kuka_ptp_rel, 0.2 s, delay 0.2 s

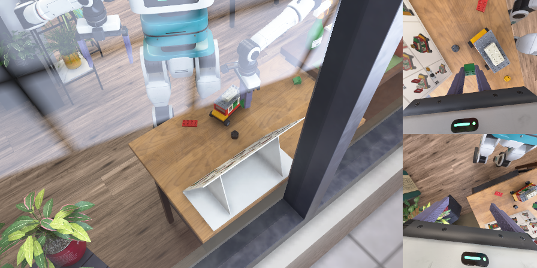R joints 100 51 -67 113 -71 115 -112, 377 -226 372, 0 0 -100, 0 100 0, 128. L joints 94 55 -107 113 -94 76 -16, 416 246 133, 1 0 -100, -97 -26 -1, 30. Torso joints 391. Base. Camera 1349 43 1215, -59 1 -81, 9 99 -5

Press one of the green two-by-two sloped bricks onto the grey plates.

R: PTP_REL {A1 0.03, A2 -0.07, A3 0.00, A4 0.02, A5 0.03, A6 0.01, A7 0.10}
L: PTP_REL {A1 -1.52, A2 -5.08, A3 0.66, A4 2.03, A5 -1.39, A6 -0.32, A7 18.82}
L: GRIP(21.4)
